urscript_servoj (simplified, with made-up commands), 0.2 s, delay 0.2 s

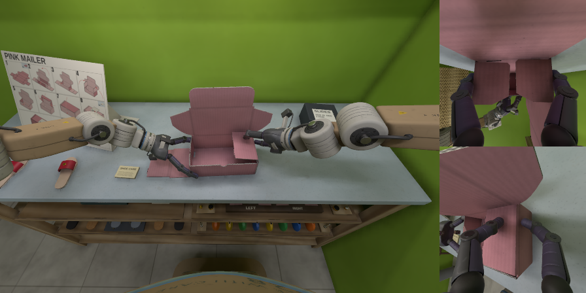R joints 89 39 -109 111 -24 -30 -117, 498 -111 85, 58 47 -66, 3 -83 -56, 30, tips 0 -24 146, 0 23 147. L joints 74 34 -99 74 -26 32 -39, 465 84 32, 4 -84 -54, 100 5 0, 126, tips 0 73 145, 0 -73 146. Torso joints 483. Base. Head 0 50. Camera 100 -1 527, 64 0 -77, 0 -100 0
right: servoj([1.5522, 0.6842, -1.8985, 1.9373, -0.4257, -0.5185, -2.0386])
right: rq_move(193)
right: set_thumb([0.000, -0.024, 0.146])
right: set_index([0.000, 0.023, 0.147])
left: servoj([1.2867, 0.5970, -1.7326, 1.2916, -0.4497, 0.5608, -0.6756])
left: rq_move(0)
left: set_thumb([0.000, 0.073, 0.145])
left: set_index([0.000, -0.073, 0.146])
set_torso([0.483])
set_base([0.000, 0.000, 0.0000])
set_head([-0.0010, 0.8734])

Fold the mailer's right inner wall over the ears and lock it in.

right: servoj([1.6205, 0.2049, -1.9795, 1.8129, -1.0719, -0.8632, -1.6141])
right: rq_move(194)
right: set_thumb([0.000, -0.025, 0.146])
left: servoj([1.2880, 0.5954, -1.7329, 1.2914, -0.4508, 0.5610, -0.6752])
left: rq_move(23)
left: set_thumb([0.000, 0.071, 0.146])
left: set_index([0.000, -0.070, 0.147])
set_base([0.000, 0.000, -0.0001])
